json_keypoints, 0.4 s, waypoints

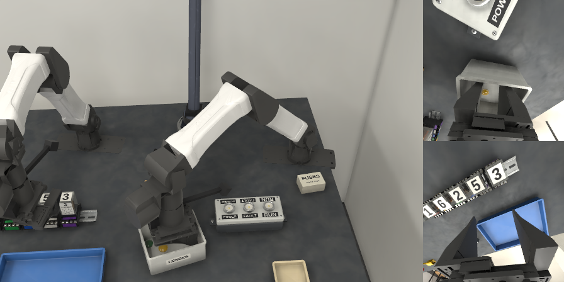R 399 -292 118, -4 1 -100, 9 100 0, 75. L 382 43 30, 0 0 -100, 91 42 0, 30. Camera 1069 170 969, -73 -8 -68, -10 99 -1
{"right": {"points": [403.7, -292.7, 238.2, 394.8, -339.2, 118.2, 402.9, -244.5, 118.5]}, "left": {"points": [382.3, 42.6, 149.5, 405.2, 53.5, 29.5, 359.5, 32.1, 29.5]}}

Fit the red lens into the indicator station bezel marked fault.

{"right": {"points": [403.7, -292.6, 238.2, 394.8, -339.1, 118.2, 402.9, -244.5, 118.5]}, "left": {"points": [384.6, 42.4, 148.3, 408.4, 51.5, 28.4, 361.9, 32.0, 28.3]}}
